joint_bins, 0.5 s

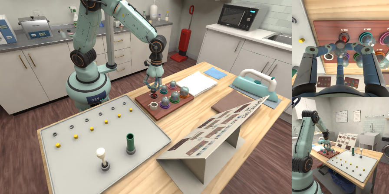R joints -33 15 102 -7 55 -23, 380 250 104, 0 -1 -100, 50 86 -1, 29, tips 0 -22 145, 20 12 145, -19 10 145. Torso joints 204. Base. Camera 872 -198 588, -60 47 -65, 60 80 4

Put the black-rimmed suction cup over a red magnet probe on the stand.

123 132 128 127 124 134 25 128 128 128 128 128 128 128 128 128 128 128 128 128
